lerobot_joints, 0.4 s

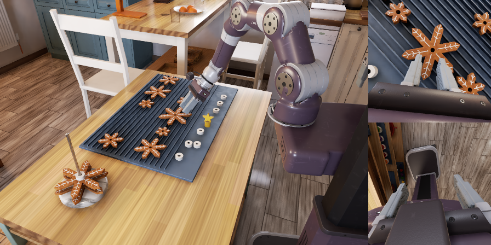R joints -21 -13 15 136 0 42 21, 257 -111 274, 0 0 -100, 0 -100 0, 94. L joints 32 39 46 70 -68 41 -38, 348 532 59, -25 56 -79, 91 42 1, 31. Torso joints 740. Base. Camera -619 405 693, 80 11 -59, 14 -99 1
{"right_j1.pos": -21.4, "right_j2.pos": -13.4, "right_j3.pos": 15.2, "right_j4.pos": 136.0, "right_j5.pos": 0.0, "right_j6.pos": 42.2, "right_j7.pos": 21.4, "right_grip.pos": 100, "left_j1.pos": 32.3, "left_j2.pos": 38.5, "left_j3.pos": 46.4, "left_j4.pos": 70.2, "left_j5.pos": -68.0, "left_j6.pos": 41.1, "left_j7.pos": -37.9, "left_grip.pos": 33, "t1.pos": 739.6, "forward.pos": 0.0, "left.pos": 0.0, "turn_left.pos": 0.0}

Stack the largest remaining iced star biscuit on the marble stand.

{"right_j1.pos": -21.4, "right_j2.pos": -13.4, "right_j3.pos": 15.3, "right_j4.pos": 136.0, "right_j5.pos": 0.0, "right_j6.pos": 42.2, "right_j7.pos": 21.4, "right_grip.pos": 100, "left_j1.pos": 33.2, "left_j2.pos": 42.1, "left_j3.pos": 47.0, "left_j4.pos": 67.4, "left_j5.pos": -70.4, "left_j6.pos": 40.0, "left_j7.pos": -36.4, "left_grip.pos": 33, "t1.pos": 739.7, "forward.pos": 0.0, "left.pos": 0.0, "turn_left.pos": 0.0}
